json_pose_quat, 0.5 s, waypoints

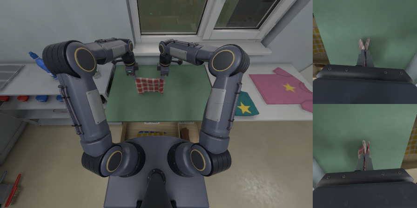R 562 -44 937, 0 5 -100, -100 1 0, 3. L 563 152 938, -1 -5 -100, 100 0 -1, 3. Base. Head 0 60. Camera 44 0 1481, 49 0 -87, 0 -100 0
{"right": {"position": [0.562, -0.044, 0.937], "rotation": [0.017, -0.705, 0.709, 0.020], "gripper": 0.003}, "left": {"position": [0.563, 0.152, 0.938], "rotation": [0.016, 0.708, 0.706, -0.021], "gripper": 0.003}, "base": [0.000, 0.000, 0.000], "head": [0.000, 1.050]}

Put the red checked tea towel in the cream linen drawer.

{"right": {"position": [0.559, -0.044, 0.939], "rotation": [0.017, -0.705, 0.709, 0.019]}, "left": {"position": [0.560, 0.152, 0.940], "rotation": [0.017, 0.707, 0.706, -0.020], "gripper": 0.001}, "base": [-0.094, -0.011, -0.002]}
